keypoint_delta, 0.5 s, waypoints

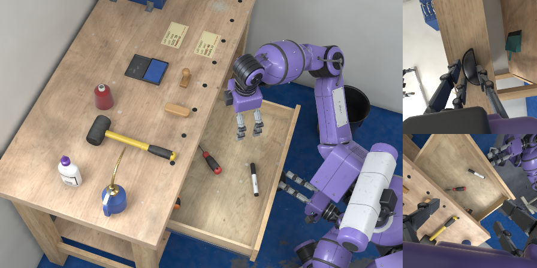R 186 1393 905, 2 100 0, 28 -1 -96, 128. L 395 1757 859, -80 0 60, 0 100 1, 32. Camera 1805, 4 85 52, 100 -4 0

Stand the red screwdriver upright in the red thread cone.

R495608521565504498395494491 L501501497499468500499532500
